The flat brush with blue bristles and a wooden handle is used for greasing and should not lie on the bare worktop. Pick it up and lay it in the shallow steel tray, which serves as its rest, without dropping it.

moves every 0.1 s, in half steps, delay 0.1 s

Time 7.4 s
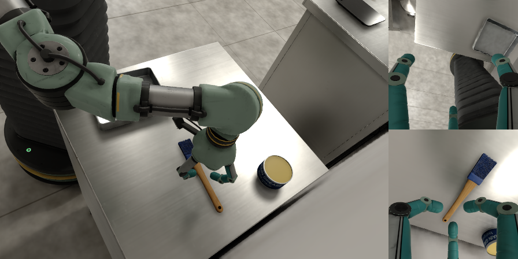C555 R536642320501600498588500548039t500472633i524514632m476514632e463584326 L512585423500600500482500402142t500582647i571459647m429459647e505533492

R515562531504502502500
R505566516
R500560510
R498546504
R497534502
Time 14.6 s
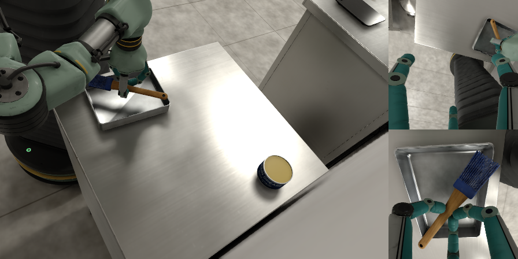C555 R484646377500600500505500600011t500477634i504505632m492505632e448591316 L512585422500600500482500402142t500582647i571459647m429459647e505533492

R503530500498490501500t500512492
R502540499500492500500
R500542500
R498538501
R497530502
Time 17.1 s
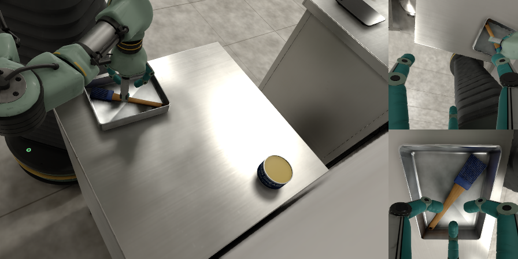C555 R484645375500600500500500600043t500471634i526515634m475515634e448591316 L512585422500600500482500402142t500582647i571459647m429459647e505533492

R470402493
R459410488m499501501
R452428486
R452446486
R459466488
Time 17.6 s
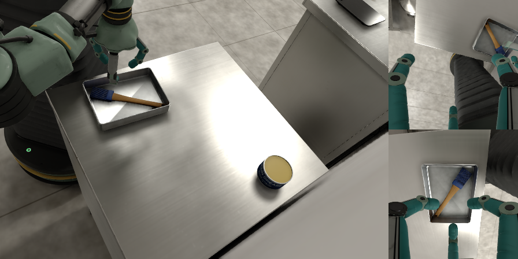C555 R477627373500600500500500600054t500465636i531517637m469518637e446580312 L512585422500600500482500402142t500582647i571459647m429459647e505533492

R468478491
R480488497
hold
hold
hold
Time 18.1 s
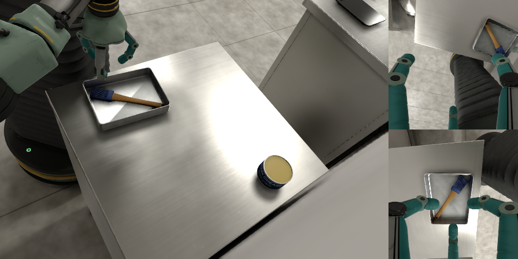C555 R472623371500600500500500600054t500465636i531517637m469518637e442578310 L512585422500600500482500402142t500582647i571459647m429459647e505533492

hold
hold
hold
hold
hold
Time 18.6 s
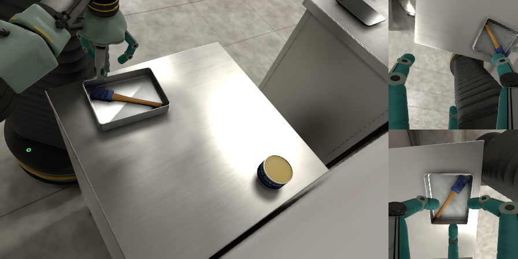C555 R472623371500600500500500600054t500465636i531517637m469518637e442578310 L512585422500600500482500402142t500582647i571459647m429459647e505533492

hold
hold
hold
hold
hold
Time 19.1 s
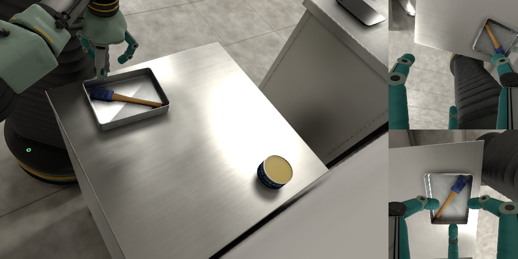C555 R472623371500600500500500600054t500465636i531517637m469518637e442578310 L512585422500600500482500402142t500582647i571459647m429459647e505533492

done
